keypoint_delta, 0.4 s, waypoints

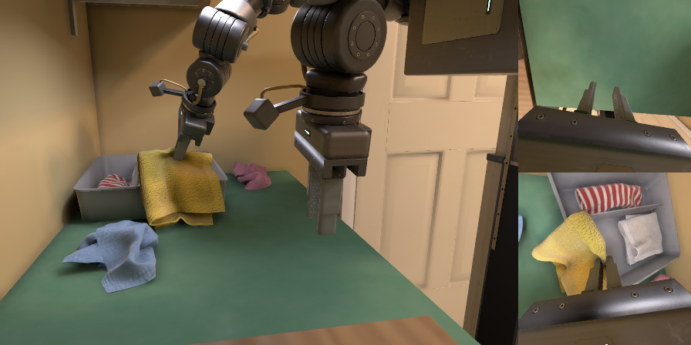R -180 157 830, -41 82 41, -14 -49 86, 8. L 75 160 434, -2 99 13, -18 -14 97, 30. Base. Camera 301, 0 24 97, 100 0 0

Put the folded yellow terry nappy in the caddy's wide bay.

R453527635519512479518522474 L500500500 B500500500
